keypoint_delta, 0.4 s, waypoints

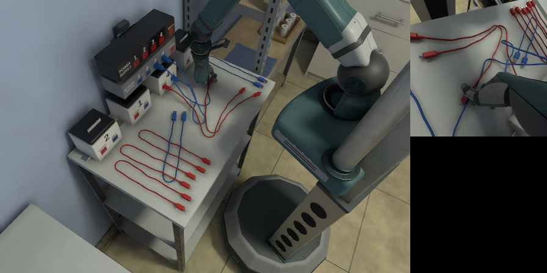R 40 818 849, 16 80 58, -21 60 -77, 0, tips 60 54 110, 21 45 120, 5 40 64. Base. Camera 841, 4 82 56, 100 -5 0

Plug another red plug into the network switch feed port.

R503513503500499501500499501t500500500i500500500m500500500 B500500500
